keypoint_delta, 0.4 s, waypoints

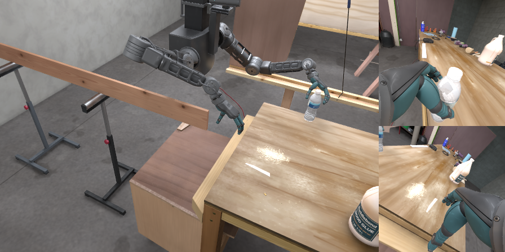R 203 864 1069, 0 100 0, 88 0 -48, 96, tips 15 -12 123, 21 106 124, 4 106 125, -13 107 122. L 756 944 1421, -35 70 -62, -87 0 49, 83, tips 15 2 124, 21 -95 125, 4 -97 125, -12 -97 122. Base. Camera 2079, 1 63 78, 100 -2 0

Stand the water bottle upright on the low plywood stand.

R500500500 L491516485515499492486499508t500490500i500509500m500508500r500508500
